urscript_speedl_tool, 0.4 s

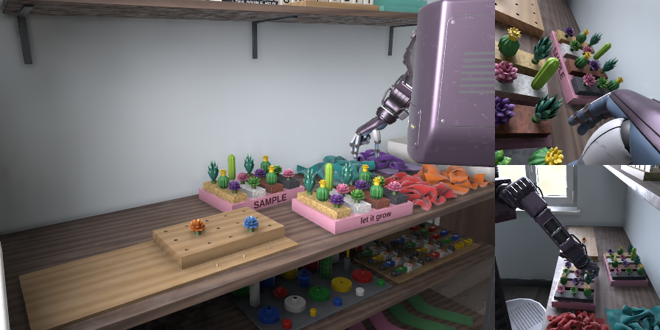R 360 296 1219, 0 100 0, -98 0 19, 51, tips 13 8 107, 23 72 108, 6 70 108, -8 33 53, -18 34 47. Base. Camera 1227, -1 26 97, 100 2 0

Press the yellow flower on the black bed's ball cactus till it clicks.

speedl(in_tool([0.143, -0.030, -0.128, 0.00, 0.00, 0.00]), a=5)
rq_move(0)
set_thumb([0.000, -0.008, -0.002])
set_index([-0.004, 0.011, -0.004])
set_middle([-0.002, 0.018, -0.004])
set_ring([0.000, 0.000, 0.004])
set_little([0.000, -0.001, 0.005])
set_base([0.000, 0.000, 0.000])
